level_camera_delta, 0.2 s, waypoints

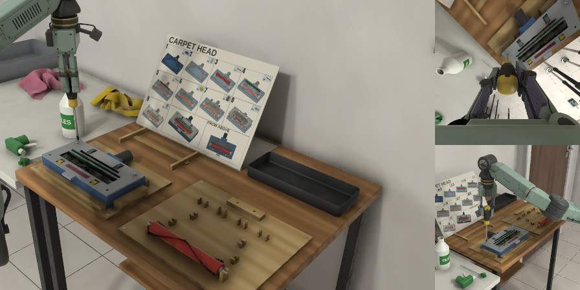R -356 486 1181, 0 100 0, 13 0 -99, 31. Base. Camera 706, 2 48 87, 100 -4 0

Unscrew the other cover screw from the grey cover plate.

R500499500500604500491 B500499500
